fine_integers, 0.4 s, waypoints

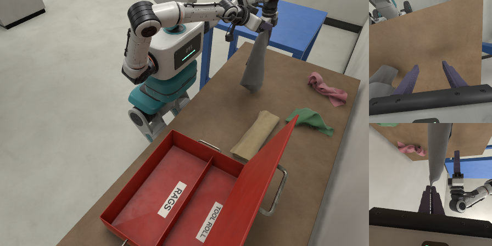R 411 190 376, 36 82 -45, -92 40 0, 3. L 356 384 159, 9 0 -100, 6 100 0, 70. Base. Camera 704 -803 904, -38 53 -76, 81 59 1
41072,19039,37551,-11607,17720,7094,347,35576,38368,15886,948,30547,-6,7028,0,0,0

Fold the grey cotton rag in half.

41649,16068,33717,-11635,17803,7104,179,35595,38338,15908,941,30534,1,7028,-9,1,2
